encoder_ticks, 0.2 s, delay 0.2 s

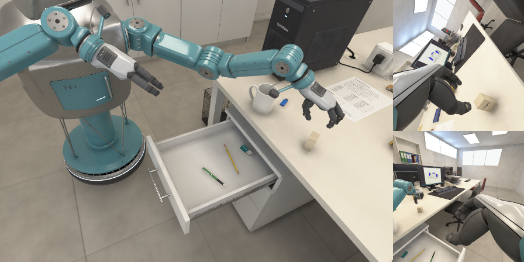R joints 129 8 -71 99 -119 68 -79, 556 166 1004, 3 67 -74, 97 15 17, 47, tips 15 16 124, 21 78 125, 4 78 126. L joints 98 43 -16 48 16 -69 -4, 745 636 866, 11 36 -93, -90 -36 -24, 49, tips 15 -15 124, 21 -78 126, 4 -79 125. Torso joints 51. Camera 1043 30 1367, -59 34 -73, 44 90 6
3517,2137,1236,3179,699,2821,1151,47,15,16,124,21,78,125,4,78,126,3164,2532,1864,2589,2227,1266,2002,49,15,-15,124,21,-78,126,4,-79,125,51

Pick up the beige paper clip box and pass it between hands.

3557,2133,1257,3201,703,2852,1167,47,15,15,124,21,78,125,4,78,126,3160,2540,1922,2663,2210,1214,1986,49,15,-14,124,21,-79,126,4,-79,125,26
